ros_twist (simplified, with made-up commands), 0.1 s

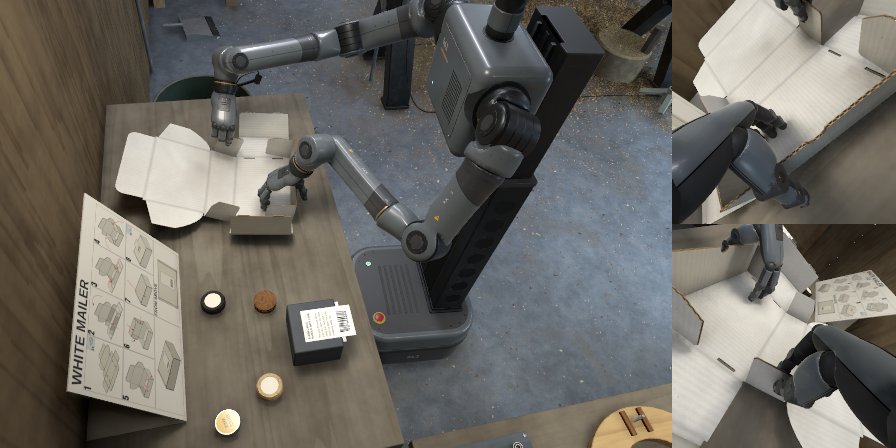R 653 -169 73, 15 0 -99, 6 100 0, 0, tips 16 38 123, 24 51 125, 6 45 64, -14 43 56. L 493 14 28, -17 2 -98, -98 13 17, 88, tips 17 4 123, 29 -101 125, 6 -99 124, -18 -102 121. Base. Camera 580 927 1105, -16 -59 -79, -99 13 10

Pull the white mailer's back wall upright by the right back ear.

right_twist: {linear: {x: -0.067, y: -0.005, z: 0.009}, angular: {x: -0.04, y: -0.45, z: 0.03}}
right_gripper: {position: 0.000}
right_thumb: {thumb_x: 0.000, thumb_y: 0.000, thumb_z: 0.000}
right_index: {index_x: 0.000, index_y: 0.000, index_z: 0.000}
right_middle: {middle_x: 0.000, middle_y: 0.000, middle_z: 0.000}
right_ring: {ring_x: 0.000, ring_y: 0.000, ring_z: 0.000}
left_twist: {linear: {x: 0.000, y: 0.000, z: 0.000}, angular: {x: 0.00, y: 0.00, z: 0.00}}
left_gripper: {position: 0.086}
left_thumb: {thumb_x: 0.000, thumb_y: 0.000, thumb_z: 0.000}
left_index: {index_x: 0.000, index_y: 0.000, index_z: 0.000}
left_middle: {middle_x: 0.000, middle_y: 0.000, middle_z: 0.000}
left_ring: {ring_x: 0.000, ring_y: 0.000, ring_z: 0.000}
cmd_vel: {linear: {x: 0.000, y: 0.000}, angular: {z: 0.00}}
